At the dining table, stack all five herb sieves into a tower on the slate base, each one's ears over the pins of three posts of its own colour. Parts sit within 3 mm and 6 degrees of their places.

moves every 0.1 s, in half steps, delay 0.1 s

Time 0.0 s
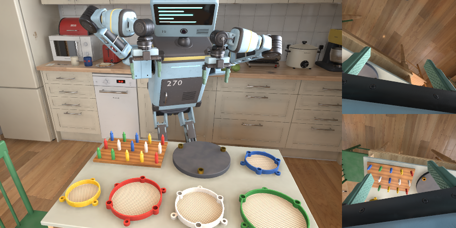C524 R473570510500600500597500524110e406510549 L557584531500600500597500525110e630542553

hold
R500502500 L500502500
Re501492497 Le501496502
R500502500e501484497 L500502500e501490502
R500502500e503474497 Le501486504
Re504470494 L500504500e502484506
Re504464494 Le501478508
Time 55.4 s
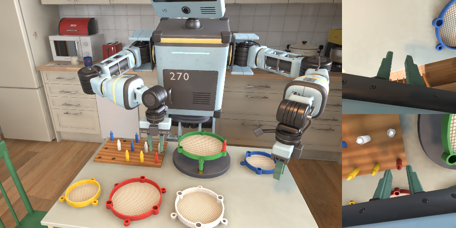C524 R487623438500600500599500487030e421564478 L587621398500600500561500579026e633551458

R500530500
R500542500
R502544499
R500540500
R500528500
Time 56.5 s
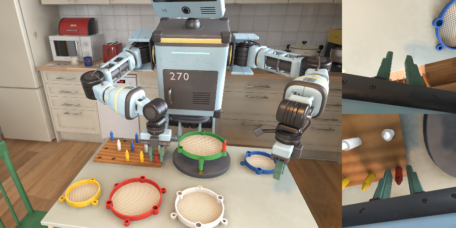C524 R487635438500600500599500486027e422570478 L587621398500600500561500579026e633551458

hold
hold
hold
hold
R500478500
R503454501
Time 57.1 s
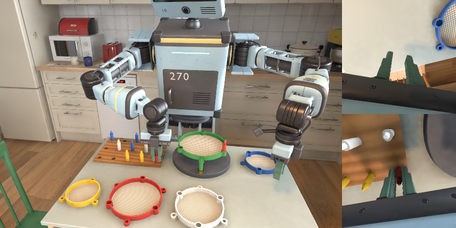C524 R487633438500600499599500486013e422569478 L587621398500600500561500579026e633551458

R509430507
R521418515502500499500
R541420527
R559434541
R574456550500500500500
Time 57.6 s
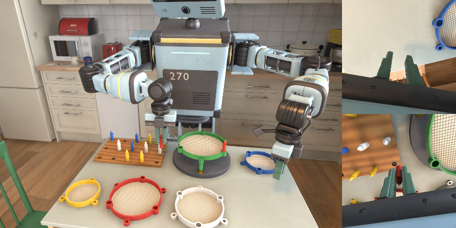C524 R496613444500600500599500487013e425561475 L587621398500600500561500579026e633551458

R580474554
R583484557
R585488556
R585490556501502497500
R583490557
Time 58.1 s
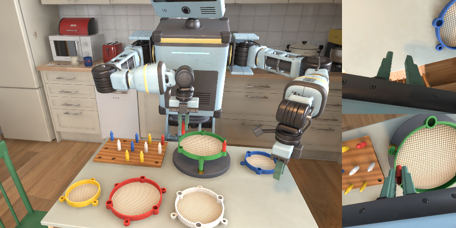C524 R519608458500600500599500486013e442560468 L587621398500600500561500579026e633551458

R581494558
R577500553
R556510538
R532518520
R512514508
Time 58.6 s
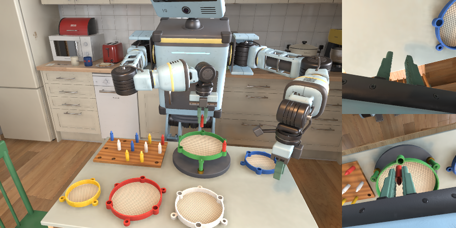C524 R536610470500600500599500486013e459562465 L587621398500600500561500579026e633551458

hold
hold
hold
R500508500
R498516501
R498518501
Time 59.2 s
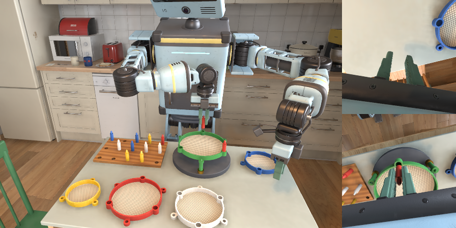C524 R536611470501600500599499486013e459563465 L587621398500600500561500579026e633551458

R500516500
R500516500
R500516500
R500516500
R500516500
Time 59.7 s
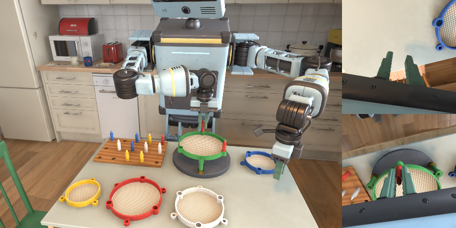C524 R536616470501600500599499486013e459565466 L587621398500600500561500579026e633551458

hold
hold
R500500500
hold
R500500500500498500517
hold
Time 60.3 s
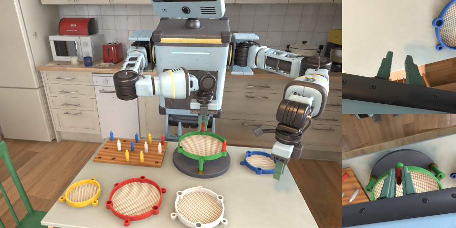C524 R536618470501600500599499486013e459566466 L587621398500600500561500579026e633551458

R500500500500500500500
hold
hold
hold
hold
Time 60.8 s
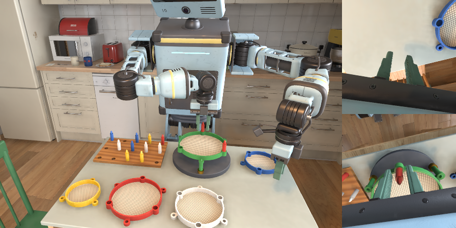C524 R536618470501600500599499486030e459566466 L587621398500600500561500579026e633551458

hold
R500476500
R500450500
R497422499
R495404498
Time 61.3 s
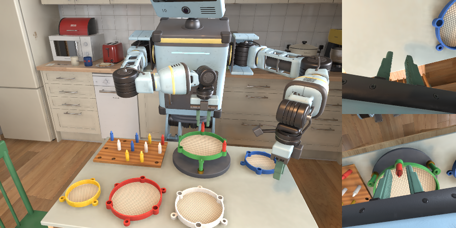C524 R536608470501600500599499486030e459561465 L587621398500600500562500579026e633551458

R487394499e493416492
R478400500e483414496
R462422502e467434503
R447454502e445448509
R432504501e430480513
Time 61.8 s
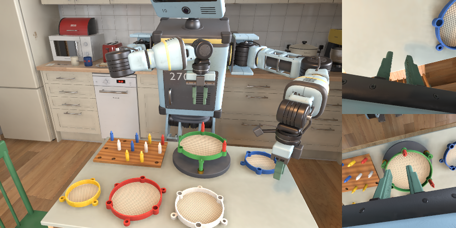C524 R528585471501600500599499486030e451542465 L587621398500600500561500579026e633551458

R422546503
R420570504
R420572504
R422574503501500502500
R423576503
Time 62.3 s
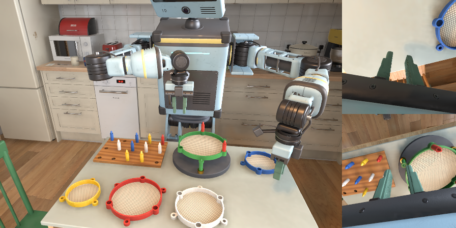C524 R506602472501600500599499486030e429551472 L587621398500600500561500579026e633551458

R428580503
R437580504
R460570503
R479554502
R494530500
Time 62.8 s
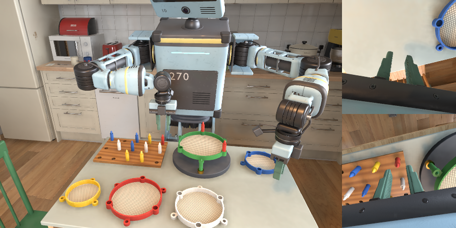C524 R492621473500600500599500486030e416562481 L587621398500600500561500579026e633551458

hold
hold
R499500498
R499502498
R499514498
R499530498
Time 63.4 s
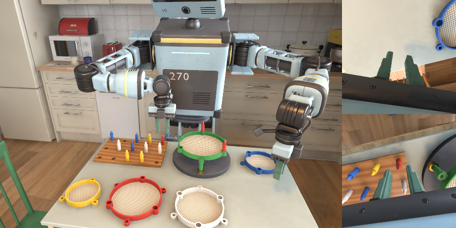C524 R492623472500600500599500486030e416563481 L587621398500600500561500579026e633551458

R499542498
R498546501
R500540500
R501530502
R500514500
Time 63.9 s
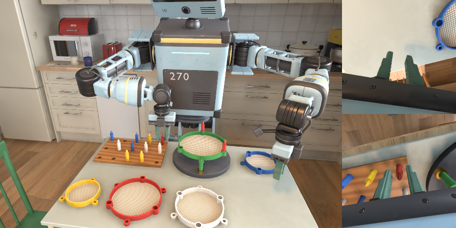C524 R492634472500600500599500486030e416569482 L587621398500600500562500579026e633551458

hold
hold
R500500500500500500470
hold
hold
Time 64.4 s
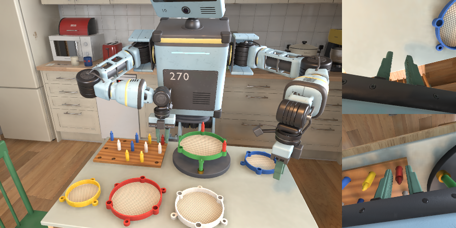C524 R492635472500600500599500486014e416570482 L587621398500600500561500579026e633551458

hold
hold
hold
R500478500
R502456495
R513438478e510458481
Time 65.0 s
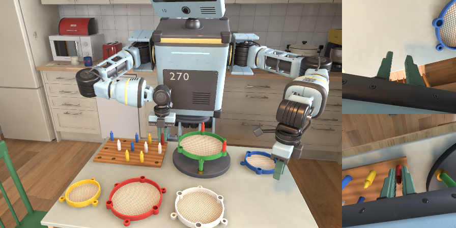C524 R492630472500600500599500486013e416567482 L587621398500600500562500579026e633551458

R524428458
R535434436
R541448425
R543458420
R545462418
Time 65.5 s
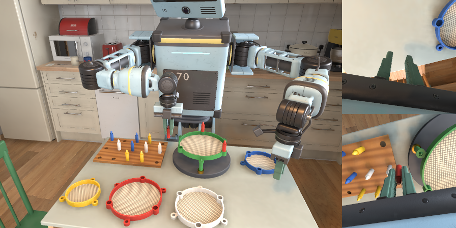C524 R501614455500600500599500486013e426557473 L587621398500600500561500579026e633551458

R547468419
R544474422
R531494442
R517510467
R506512487
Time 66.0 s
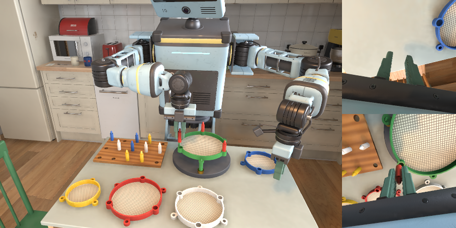C524 R510610438500600501599500486013e439555468 L587621398500600500561500579026e633551458

R500504496
hold
hold
R501508502
R501514504
R501516504
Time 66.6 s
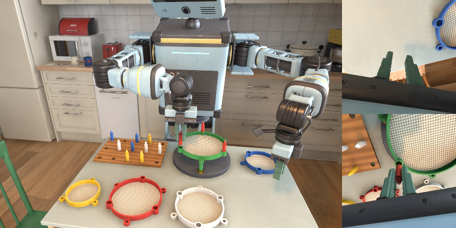C524 R511612438500600500599500486013e439556468 L587621398500600500562500579026e633551458

R500516500
R500516500
R500516500
R500516500
R500514500
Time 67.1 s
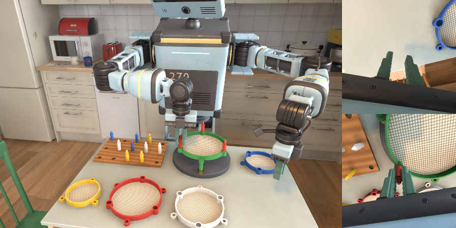C524 R511616438500600500599500486013e440558468 L587621398500600500561500579026e633551458

R500508500
hold
hold
R500500500500500500517
hold
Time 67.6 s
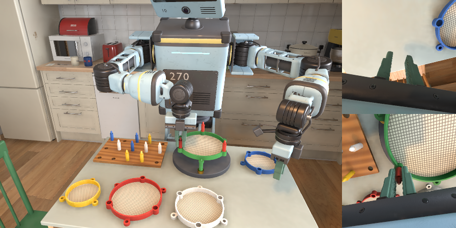C524 R511617438500600500599500486014e440559468 L587621398500600500561500579026e633551458

hold
hold
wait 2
R500474500500502500496
R500448500500506500500
R497418499500514500500
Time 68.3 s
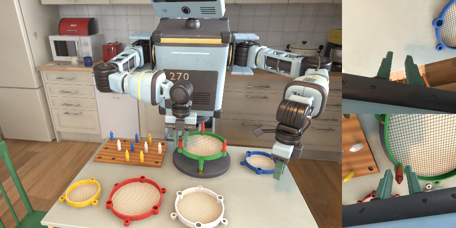C524 R511614438500600500599500485026e439556468 L587621398500600500562500579026e633551458

R494402496500522500500
R488392492500530500500
R480398487501534502500
R465426477501532502500
R451460470500530500500
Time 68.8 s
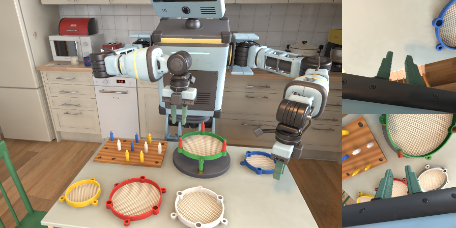C524 R507587436500600500592500461026e437543468 L587621398500600500561500579026e633551458

R440508464500532500500
R434546460500534500500
R435568461500536500500
R437568461500536500500
R437568461498536501500
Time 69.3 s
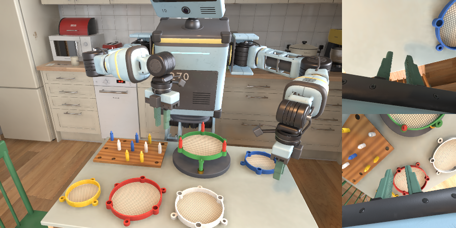C524 R491595426500600500575500434026e428549472 L587621398500600500562500579026e633551458

R435572461498536501500
R433574462500536500500
R432576460500536500500
R437580461498532501500
R444582467498526501500
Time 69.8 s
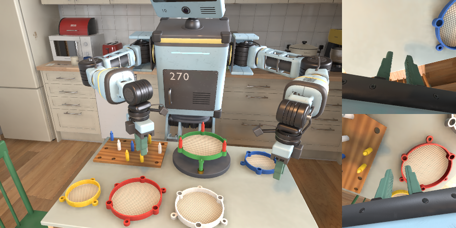C524 R473615415500600500549500413026e423558475 L587621398500600500561500579026e633551458

R463572478500520500500
R480556488500512500500
R494530496
R500510500
hold
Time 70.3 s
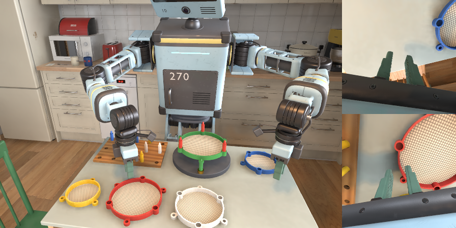C524 R465630411500600500537500407026e424564476 L587621398500600500561500579026e633551458

R500500500
R500502500
R502512499500502500500
R502524499
R500530500
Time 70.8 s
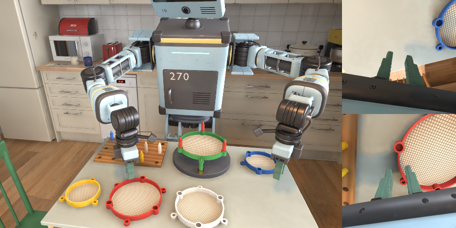C524 R466632411500600500537500407026e425566476 L587621398500600500561500579026e633551458

R499530498
R502524499
R503518501
R500508500
hold
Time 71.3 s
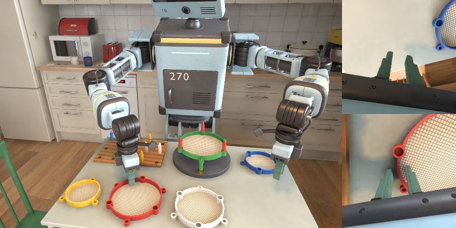C524 R466638411500600500537500407026e426568476 L587621398500600500562500579026e633551458

hold
R500500500500502500474
hold
hold
hold
hold
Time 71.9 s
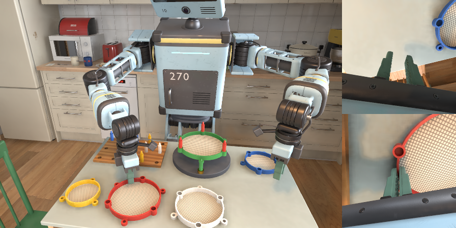C524 R466638411500600500536500407003e426568476 L587621398500600500561500579026e633551458

hold
R500478500500496500500
R501454502500492500500
R505424502498482501500e486454497
R509408507500474500500
R515402511500468500500
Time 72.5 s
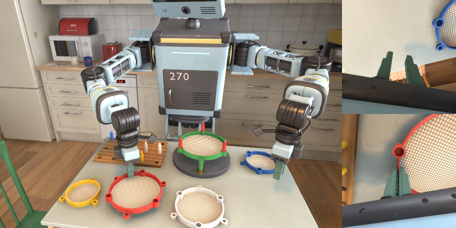C524 R466626412500600499545500411003e423560475 L587621398500600500561500579026e633551458

R521410520500466500500
R532422526500466500500
R541434533500466500500
R549452541500466500500
R555468547502466499500
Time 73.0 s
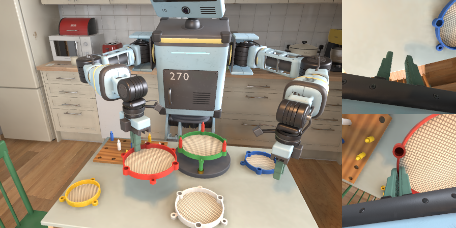C524 R475605419499600499571500430003e422551475 L587621398500600500561500579026e633551458

R559480552502466499500
R562486553500466500500
R564488552500466500500
R565488554500464500500
R568488557500464500500
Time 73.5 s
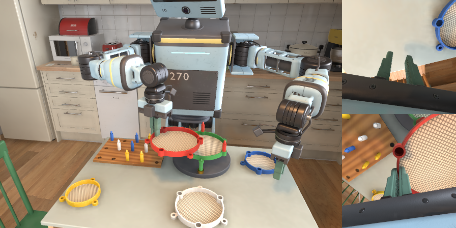C524 R491600432499600499590500456003e427549473 L587621398500600500562500579026e633551458

R569492561502466499500
R573498564502468499500
R571506560499472498500
R549522543499480498500
R527532524502488499500
